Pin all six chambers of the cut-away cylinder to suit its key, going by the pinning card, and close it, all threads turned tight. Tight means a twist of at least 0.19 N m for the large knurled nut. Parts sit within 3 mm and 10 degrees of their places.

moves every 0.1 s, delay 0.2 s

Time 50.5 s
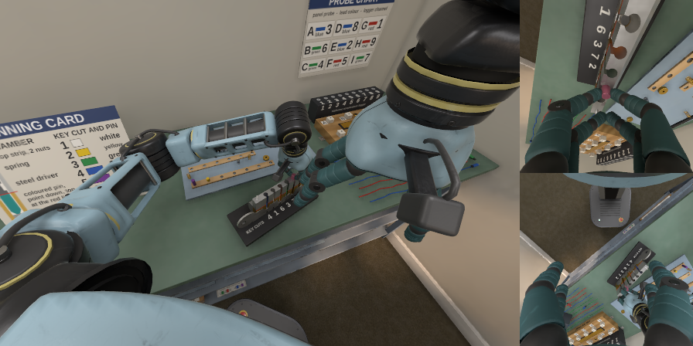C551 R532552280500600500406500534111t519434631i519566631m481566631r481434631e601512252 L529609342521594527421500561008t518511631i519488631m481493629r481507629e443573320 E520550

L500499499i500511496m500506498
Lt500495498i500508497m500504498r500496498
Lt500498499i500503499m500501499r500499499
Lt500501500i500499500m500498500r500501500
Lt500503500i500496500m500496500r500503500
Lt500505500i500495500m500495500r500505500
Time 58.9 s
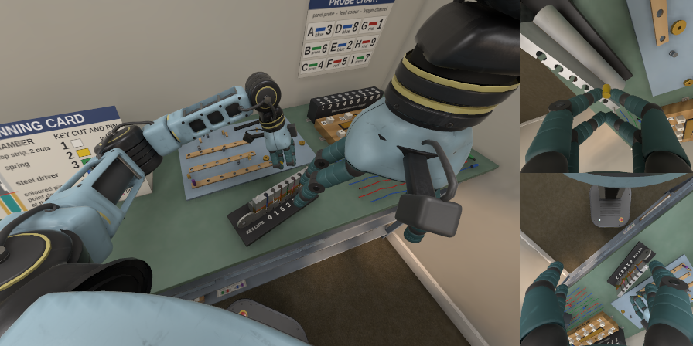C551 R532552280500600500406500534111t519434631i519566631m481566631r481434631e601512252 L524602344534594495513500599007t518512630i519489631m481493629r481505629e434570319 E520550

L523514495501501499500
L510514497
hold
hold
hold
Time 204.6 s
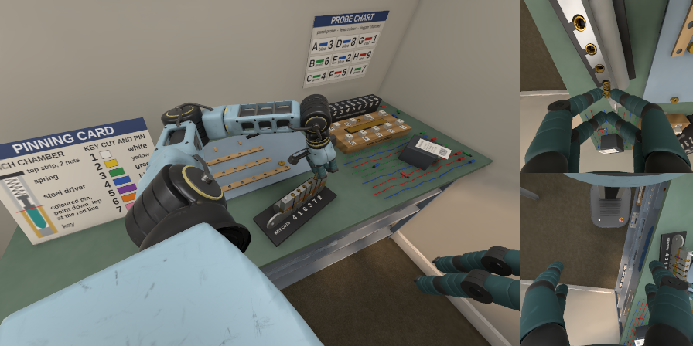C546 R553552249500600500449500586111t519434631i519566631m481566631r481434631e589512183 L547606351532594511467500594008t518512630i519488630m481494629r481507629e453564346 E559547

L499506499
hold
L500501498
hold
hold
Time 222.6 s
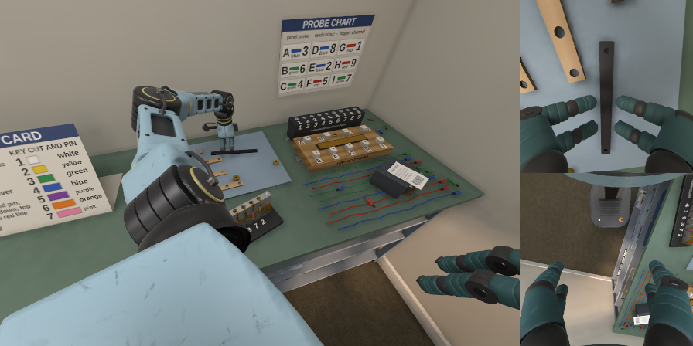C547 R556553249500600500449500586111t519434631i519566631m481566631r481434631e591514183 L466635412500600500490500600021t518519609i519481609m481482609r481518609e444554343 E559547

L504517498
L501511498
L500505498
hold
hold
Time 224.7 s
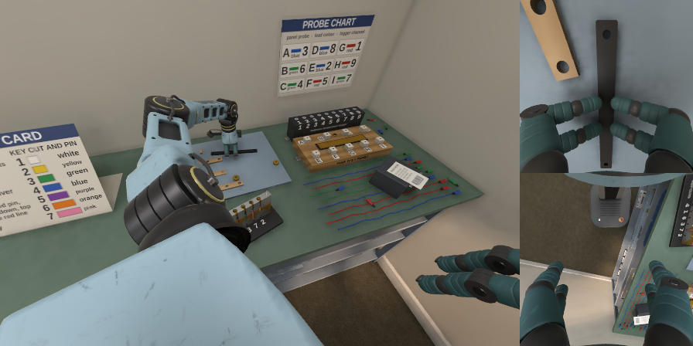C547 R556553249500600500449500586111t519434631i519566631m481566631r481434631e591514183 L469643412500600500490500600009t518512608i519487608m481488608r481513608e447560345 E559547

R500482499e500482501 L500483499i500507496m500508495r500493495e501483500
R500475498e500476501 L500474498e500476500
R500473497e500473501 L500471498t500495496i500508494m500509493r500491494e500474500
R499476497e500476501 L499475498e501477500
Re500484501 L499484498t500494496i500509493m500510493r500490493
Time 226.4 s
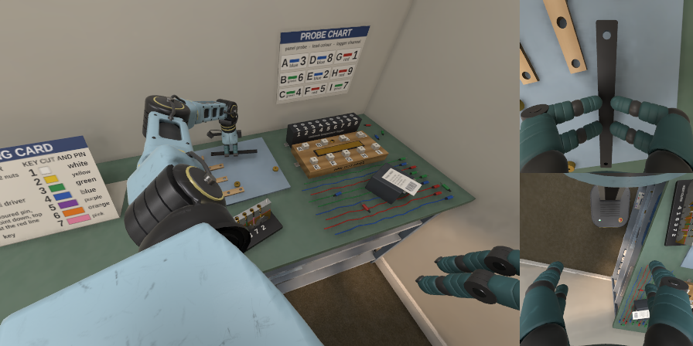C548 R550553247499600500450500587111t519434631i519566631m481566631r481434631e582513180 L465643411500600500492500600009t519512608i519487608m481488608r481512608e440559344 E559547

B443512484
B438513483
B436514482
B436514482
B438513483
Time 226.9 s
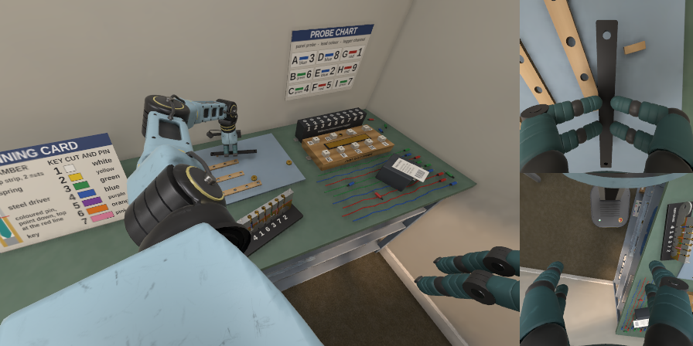C547 R550552246500600500450500586111t519434631i519566631m481566631r481434631e585513179 L465643410500600500491500600009t519512608i519487608m481488608r481512608e442558342 E559547

B444512484
B451511486
B461509489
B472506492
B484503495
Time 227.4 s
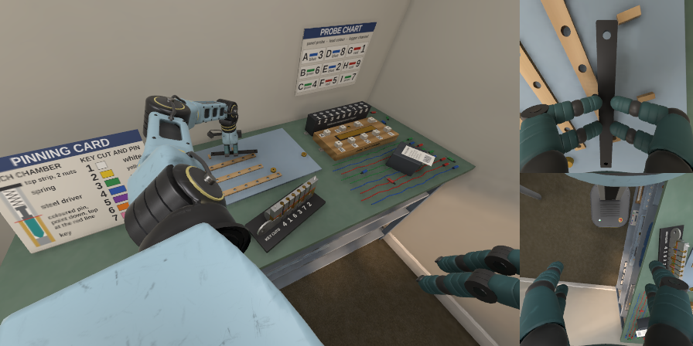C546 R552552251500600500449500586111t519434631i519566631m481566631r481434631e589513185 L466643414500600500490500600009t519512608i519487608m481488608r481512608e444559347 E559547

hold
hold
hold
hold
hold
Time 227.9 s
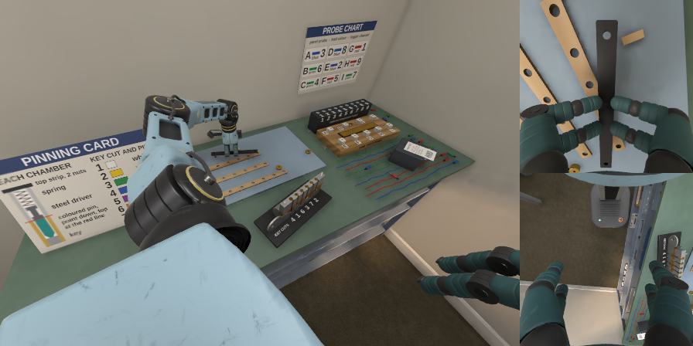C547 R555555249500600500449500586111t519434631i519566631m481566631r481434631e590515182 L468645412500600500490500600009t519512608i519487608m481488608r481512608e446561344 E559547

hold
hold
hold
hold
hold
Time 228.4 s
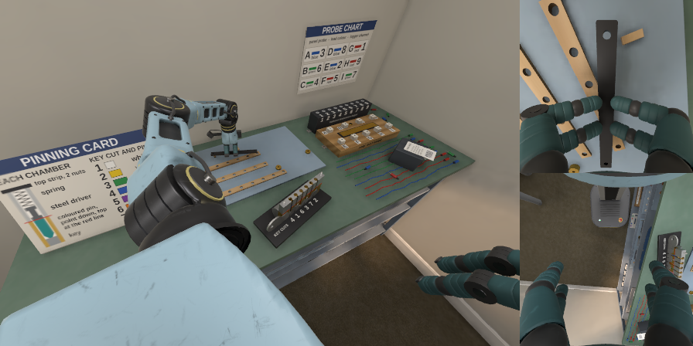C547 R557553250500600500449500586111t519434631i519566631m481566631r481434631e593514184 L470644413500600500490500599009t519512608i519487608m481488608r481512608e448559345 E559547

hold
hold
L500495498
L500490498
L500483499
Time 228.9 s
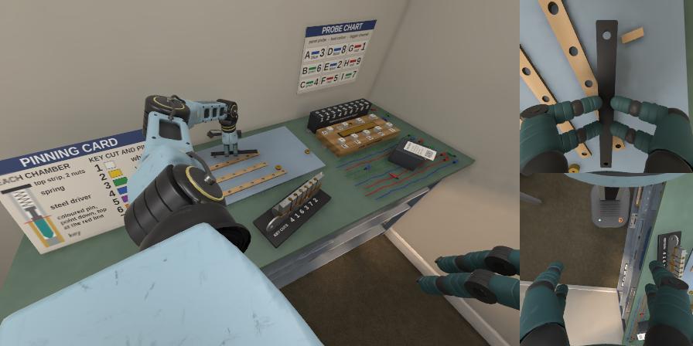C547 R557553250500600500449500586111t519434631i519566631m481566631r481434631e593514184 L470644413500600500490500599009t519512608i519487608m481488608r481512608e448559345 E559547

L501477498
L505472493500498500500
L511470486500495500500
L521471476500493500500
L529474468500492500500
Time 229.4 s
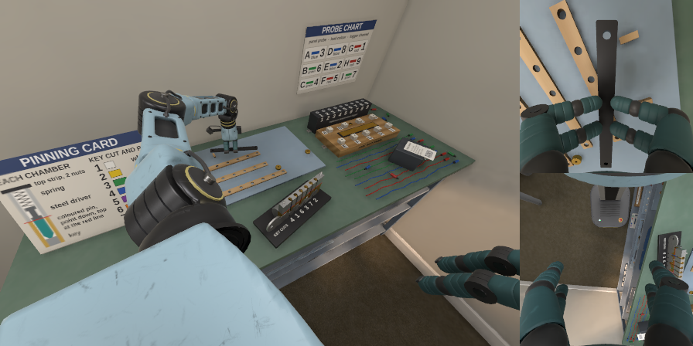C547 R557553250500600500449500586111t519434631i519566631m481566631r481434631e593514184 L470639413500600500490500599009t519512608i519487608m481488608r481512608e446556344 E559547

L536478462500491500500
L539482458499491499500
L541485456499490499500
L542487455499490499500
L542487455499490499500
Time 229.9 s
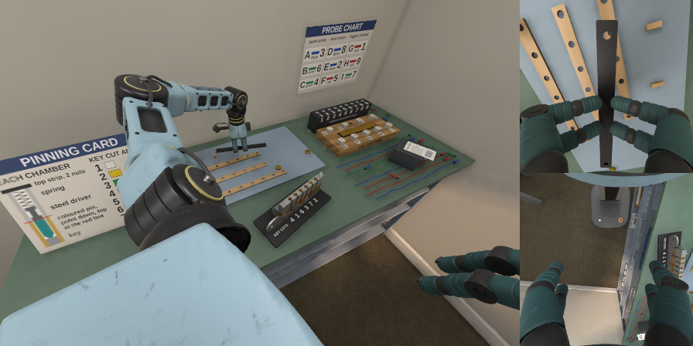C547 R557553250500600500449500586111t519434631i519566631m481566631r481434631e593514184 L480629403499600501480499598009t519512608i519487608m481488608r481512608e441547341 E559547

L543488455499490499500
L543488454499490499500
L543488454499490500500
L543488455499490500500t500490494
L543488455499490500500
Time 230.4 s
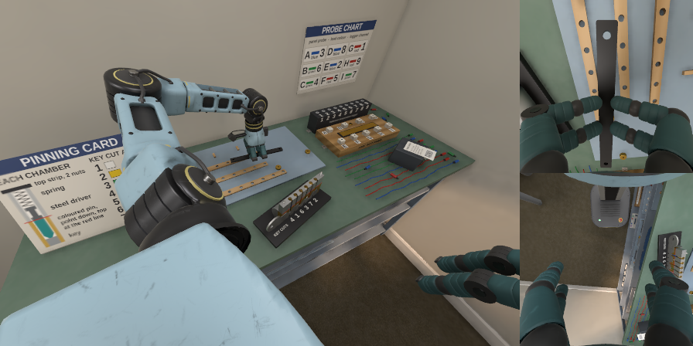C547 R557553250500600500449500586111t519434631i519566631m481566631r481434631e593514184 L498623384500600501466499594009t519512608i519487608m481488608r481512608e440544340 E559547

L542488455499490499500
L542489455500490499500
L542489456500490499500
L542489456500490500500
L542489456499490500500
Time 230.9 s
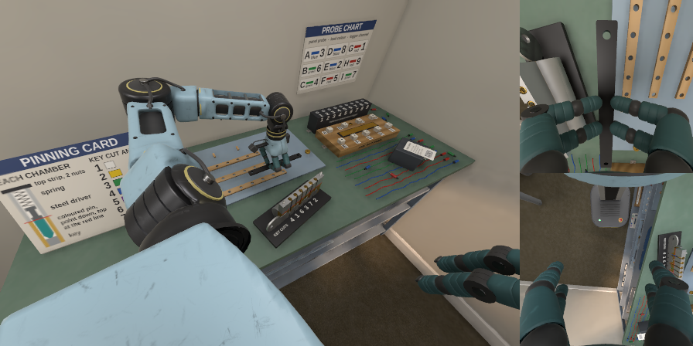C547 R557553250500600500449500586111t519434631i519566631m481566631r481434631e593514184 L514619369500600500454500589009t519512609i519487608m481488608r481512609e444550344 E559547

L541491456499491500500e536534510
L539495459500491499500
L536498463500492499500
L530504468500493499500
L523509474500494500500
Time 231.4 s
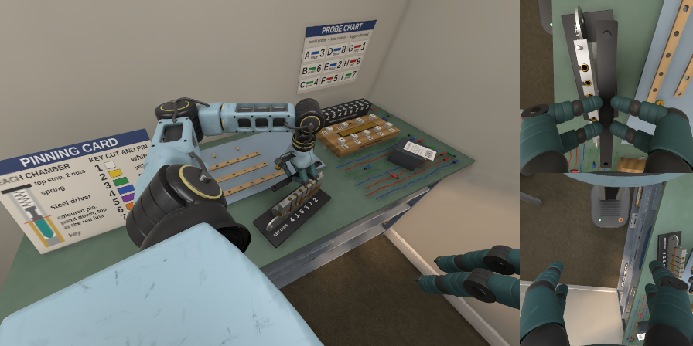C547 R557553250500600500449500586111t519434631i519566631m481566631r481434631e593514184 L531616352499600500443500582008t519512609i519488608m481488608r481512609e456564348 E559547

L514514483500496500500
L507515490t500490492i500515487r500484486
L503511495
hold
hold
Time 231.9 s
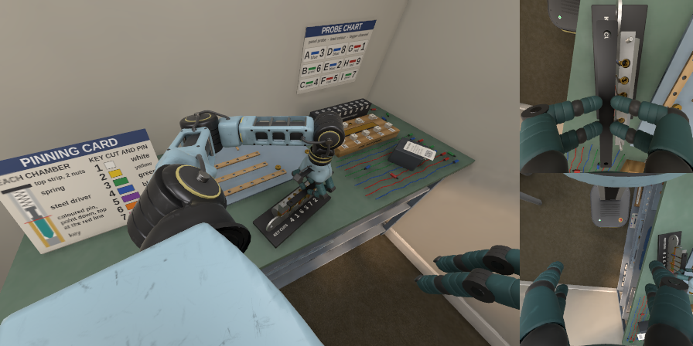C547 R557554250500600500449500586111t519434631i519566631m481566631r481434631e592514184 L541619341500600500435500576008t519512609i519488608m481488608r481512609e465571348 E559547

hold
hold
L496499503
L493498507500499499500
L490498510
L489499511
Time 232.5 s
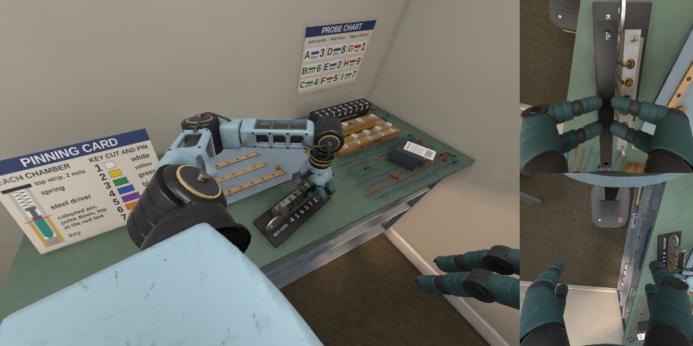C547 R557554250500600500449500586111t519434631i519566631m481566631r481434631e593514184 L541621341500600500435500576008t519512609i519488608m481488608r481512609e465572348 E559547

L488501512
L489502511
L492502508
L496503503
L498503500
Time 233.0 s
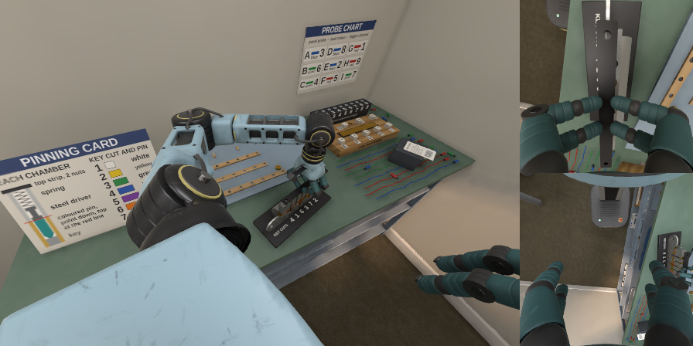C547 R557553250500600500449500586111t519434631i519566631m481566631r481434631e593514184 L537621346501600500435501576008t519512609i519488608m481488608r481512609e461569348 E559547

L499503499
L499503499
L499504499
L499504498
L500505498
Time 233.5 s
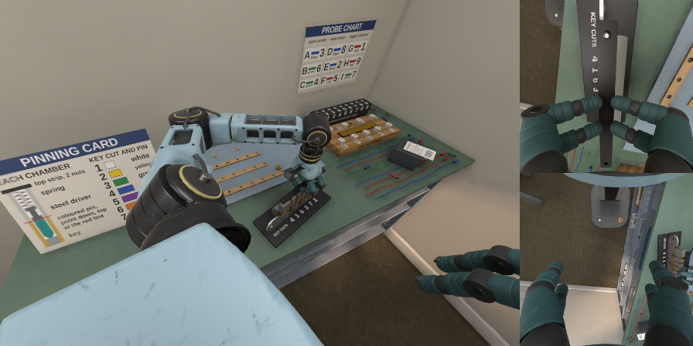C547 R557554250500600500449500586111t519434631i519566631m481566631r481434631e593514184 L536623347501600500435500576008t519512609i519488608m481488608r481512609e459568348 E559547

hold
hold
Lt500490491i500515488m500516488r500484485
hold
hold
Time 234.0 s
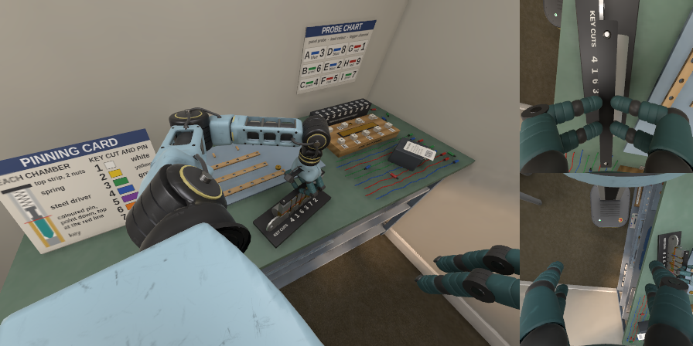C547 R557553250500600500449500586111t519434631i519566631m481566631r481434631e593514184 L536624347501600500435500576008t519512609i519488608m481488608r481512609e460569348 E559547

L499502499
L499505499
L499507499t500491493i500516486m500517486
L500506499
L500504498t500492495i500517484m500518484r500486489
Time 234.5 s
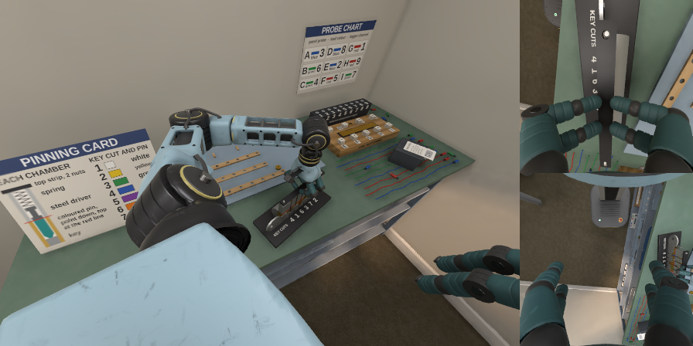C547 R557553250500600500449500586111t519434631i519566631m481566631r481434631e593514184 L536625347501600500435500576008t519511607i519487609m481487610r481511607e459569348 E559547

hold
hold
hold
Lt500496498i500510492m500510492r500493495
Lt500500499i500499500m500500501r500499500
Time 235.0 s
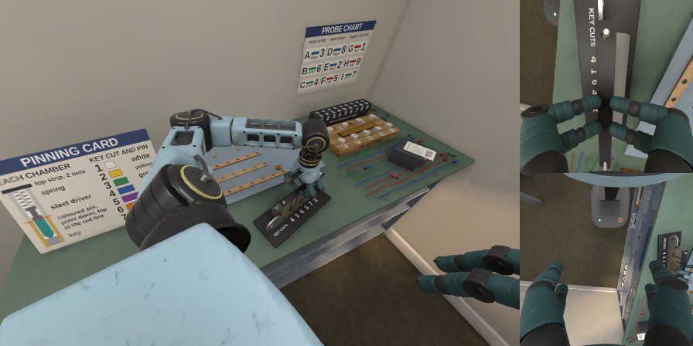C547 R557554250500600500449500586111t519434631i519566631m481566631r481434631e593514184 L536627347501600500435501576008t519511607i519487610m481487610r481511607e460569348 E559547

Lt500502500i500498500m500498500r500502500
Lt500504500i500495500m500495500r500504500
L499501499t500511501i500489500m500487500r500511501
Lt500511502i500489500m500486500r500512502
Lt500508502m500492500r500509502
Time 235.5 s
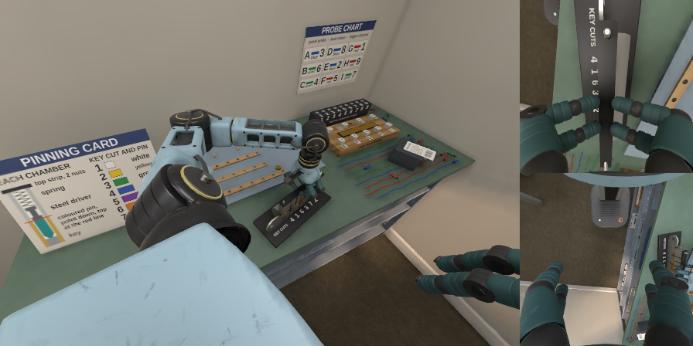C547 R557554250500600500449500586111t519434631i519566631m481566631r481434631e593514184 L536627347501600500435501576014t519514607i519484609m481484610r481514607e460569348 E559547

Lt500504502i500497500
Li500499500r500503501
Lt500501501
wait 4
L500495498
L500488498
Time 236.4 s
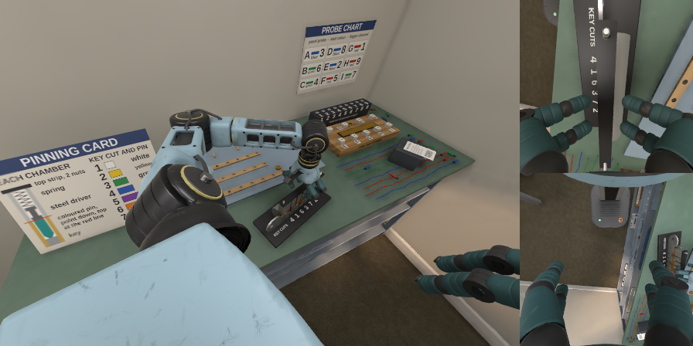C547 R557553250500600500449500586111t519434631i519566631m481566631r481434631e593514184 L536627347501600500435500576034t519525610i519475610m481474610r481525609e459569348 E559547

L499480503
L497474510
L495472518
L494473526
L494478528
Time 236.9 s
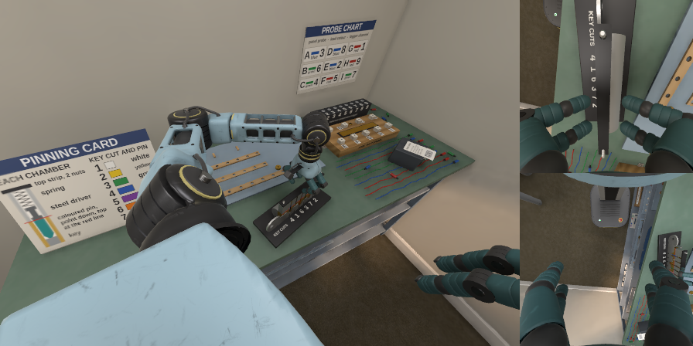C547 R557554250500600500449500586111t519434631i519566631m481566631r481434631e593514184 L536622348501600500435500576034t519525610i519475610m481474610r481525609e459568348 E559547

L495483525501500501500
L496488518
hold
hold
hold
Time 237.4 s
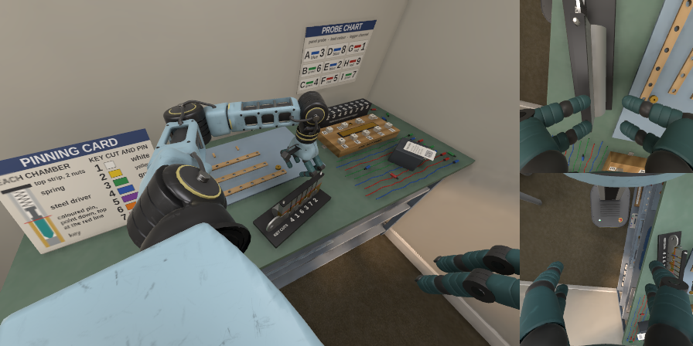C547 R557553250500600500449500586111t519434631i519566631m481566631r481434631e593514184 L534614359500600500435500576034t519525610i519475610m481474610r481525609e458565348 E559547

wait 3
Lt500502503i500498503m500498503r500502503
Lt500511512i500490512m500490512r500511512
Lt500524519i500475520m500475520r500525520
Lt500531517i500466518m500466518r500534518
Lt500528509i500471510m500471510r500529510
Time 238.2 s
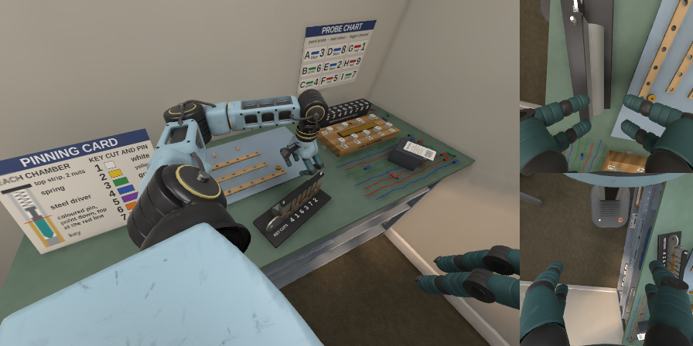C547 R557553250500600500449500586111t519434631i519566631m481566631r481434631e593514184 L534613359500600501435499576041t519529615i519472614m481471614r481528613e458565348 E559547

Li500484503m500485503r500515503
Lt500508500i500492500m500492500r500508500
Li500496500
hold
L498501502500498499500t500488500i500512500m500511500r500488500
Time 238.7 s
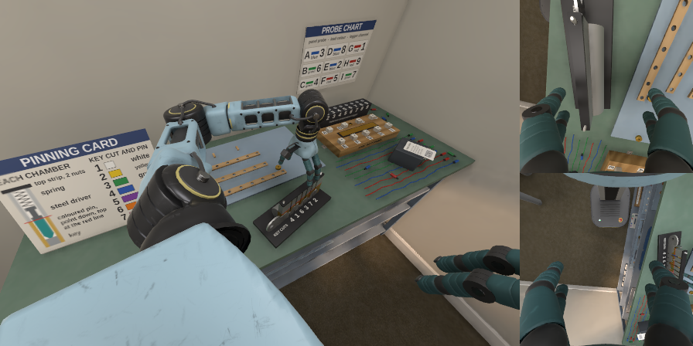C547 R557553250500600500449500586111t519434631i519566631m481566631r481434631e593514184 L534613359500600501435499576112t519566631i519436631m481436632r481564631e458565348 E559547

L497503508500494499500i500512500
L494507517500488499500t500490499i500511499m500510499r500489499
L492510526500483499500t500490499i500510499m500509499r500489499
L490513532501479499500t500489500i500511500m500510500r500488500
L489514536502477499500t500488500i500512500m500511500r500487500
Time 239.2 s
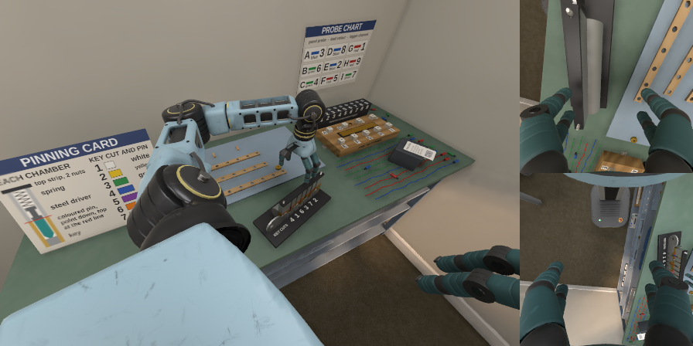C547 R557553250500600500449500586111t519434631i519566631m481566631r481434631e593514184 L533615363501600500429500571091t519554631i519447631m481446631r481553631e458565348 E559547

L489515537502476499500t500488500i500512500m500511500r500487500
L489515538503475499500t500489500i500512500m500511500r500488500
L489515538503475499500t500488500i500512500m500511500r500488500
L488516537503475499500t500489500i500512500m500512500r500490500
L488516537503475499500t500495500i500505500m500511500r500495500
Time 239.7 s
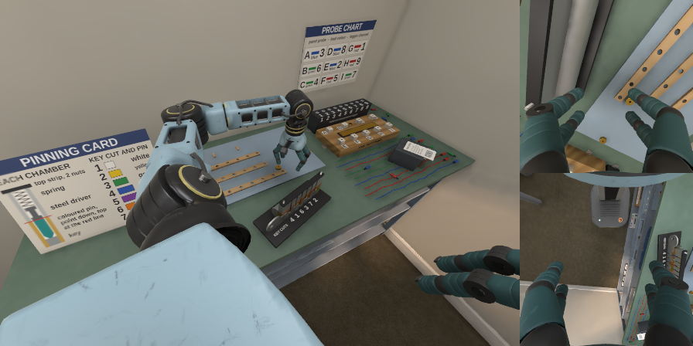C547 R557553250500600500449500586111t519434631i519566631m481566631r481434631e593514184 L529621378502600502411500545055t519535631i519464631m481461631r481535631e457565348 E559547

L487516537503475499500t500497500i500505500m500505500r500496500
L488516536503475500500t500498500i500502500r500498500
L488517535503475500500t500494499i500508499m500506499r500493499
L489520532503476500500t500499500i500502500m500502500r500499500
L490524528503476500500
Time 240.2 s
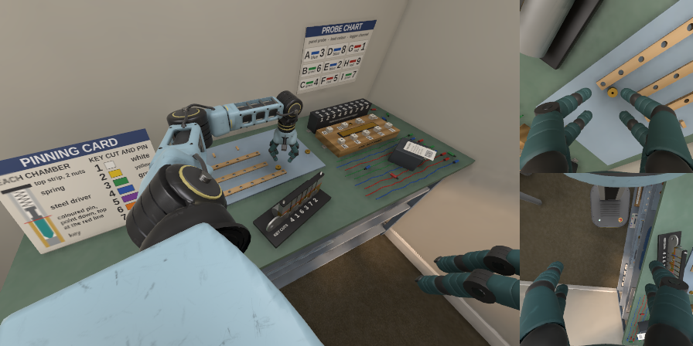C547 R557553250500600500449500586111t519434631i519566631m481566631r481434631e593514184 L524628393501600505401500512037t519526631i519473631m481472631r481527631e459567348 E559547

L492525520503479500500
L494523512502485500500
L497518505502491500500
hold
hold
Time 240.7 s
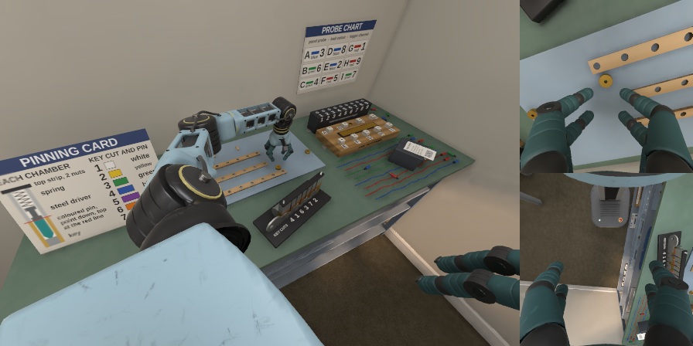C547 R557553250500600500449500586111t519434631i519566631m481566631r481434631e593514184 L521636402499600507401500485035t519526631i519475631m481474631r481526631e464572348 E559547

hold
hold
hold
L500506499
L501513499
L501520498
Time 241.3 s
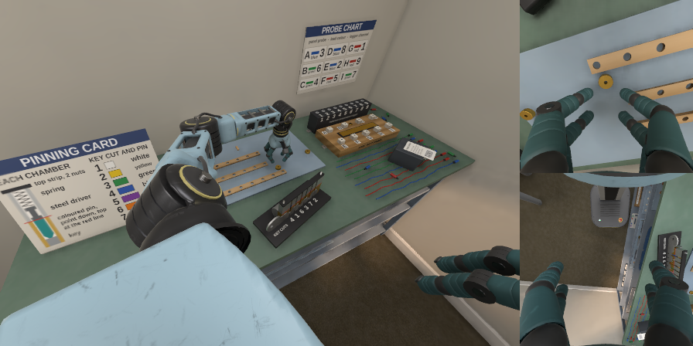C547 R557553250500600500449500586111t519434631i519566631m481566631r481434631e593514184 L521639403499600508402500481035t519526631i519475631m481474631r481526631e465573348 E559547

L501522498
L500520498
L500516499
L500510498
hold
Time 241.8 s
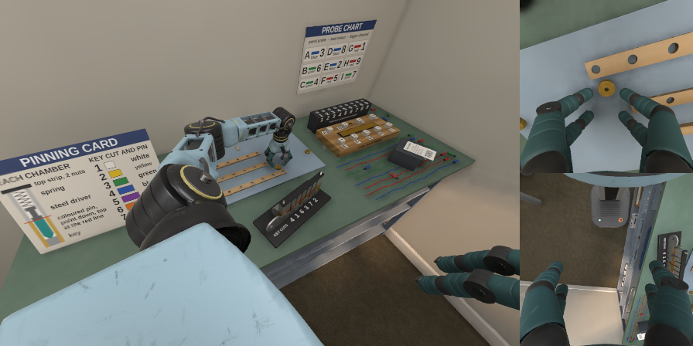C547 R557553250500600500449500586111t519434631i519566631m481566631r481434631e593514184 L521645403499600508402500481035t519526631i519475631m481474631r481526631e467576347 E559547

L499501499500500500500
hold
Lt500501500
hold
Lt500495500i500505500m500506500r500495500
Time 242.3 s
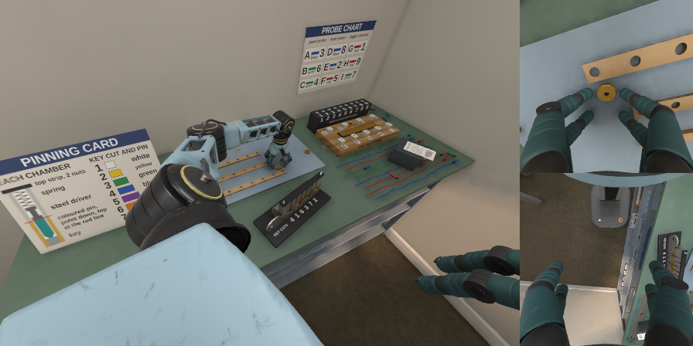C547 R557554250500600500449500586111t519434631i519566631m481566631r481434631e593514184 L521648403499600508402500481035t519525631i519474631m481474631r481526631e468577347 E559547

hold
Li500505500m500506500r500495500
Lt500495500i500506500m500506500r500495500
Lt500495500r500495500
Lt500495499i500508498m500508498r500493498
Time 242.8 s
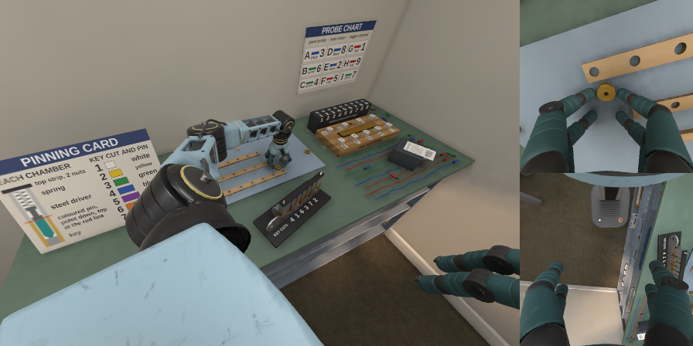C547 R557554250500600500449500586111t519434631i519566631m481566631r481434631e593514185 L521648403499600508402500481028t519522631i519478631m481479631r481521631e468577347 E559547

Lt500488495i500519492m500519492r500482493
Lt500487495i500520492m500519492r500482493
Li500518493m500512494r500488495
Lt500490497i500516494m500505498r500495498
Lt500491497i500514495m500503499r500497499
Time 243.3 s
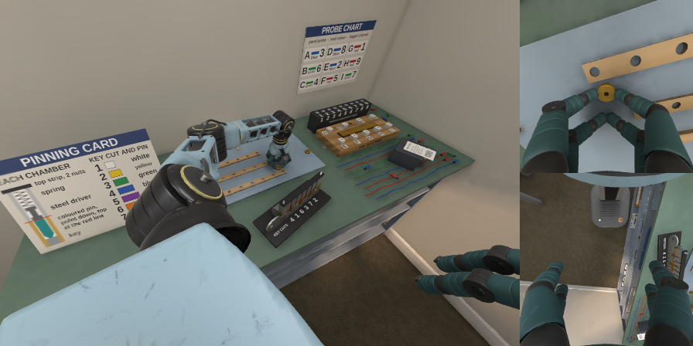C547 R557553250500600500449500586111t519434631i519566631m481566631r481434631e593514184 L521649403499600508402500481019t519517630i519482630m481495627r481507627e468577347 E559547

Lt500492498i500513496m500502500r500498500
Lt500493498i500512496m500501499r500499499
Li500511497m500501500r500499500
Lt500494499i500510497m500500499r500501500
L500499498m500499500
L500493499i500509497
L500486498t500495499m500499501r500501501
L500474497500502501500t500496499i500508498m500498501r500502501
L500465492500505501500i500507498m500498501r500503501
L501460480500509500500t500497499i500506499m500497501r500503501
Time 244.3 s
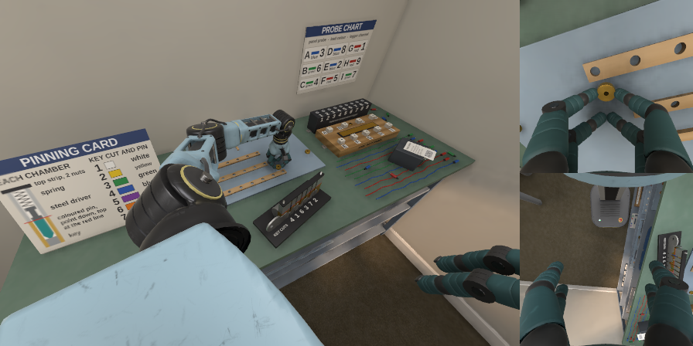C547 R557553250500600500449500586111t519434631i519566631m481566631r481434631e593514184 L521648403499600508402500481020t518518631i519482631m481493628r481508628e467576347 E559547

L501458467500513500500i500505499m500497501r500503501
L502461454500516500500m500497501
L502464446500518500500
L502468441499518500500
L502470438499518500500i500506498m500501500
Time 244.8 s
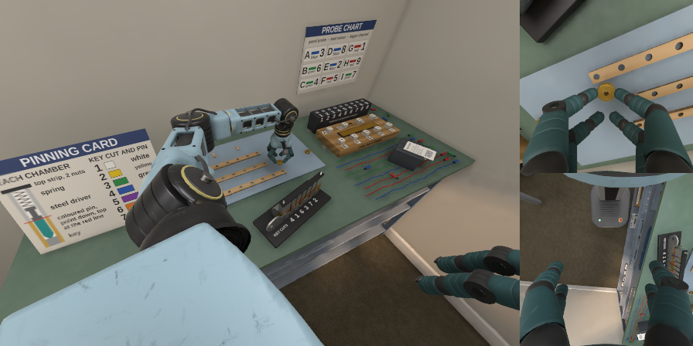C547 R557553250500600500449500586111t519434631i519566631m481566631r481434631e593514184 L522633395499600509400500493021t518518631i519481631m481489629r481512629e459569347 E559547

L502471436499518501500m500501500
L502471436499518501500
L502471436499518500500
L502472437498518500500
L502474438498518500500
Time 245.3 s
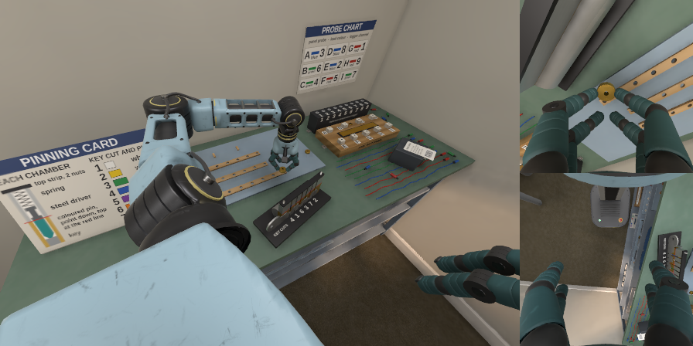C547 R557553250500600500449500586111t519434631i519566631m481566631r481434631e593514184 L523621372501599510402499518021t518518631i519481631m481489629r481513630e449558346 E559547

L502479441499517500500
L502488448499515500500
L501499456499513501500
L501508470499510501500
L500513482
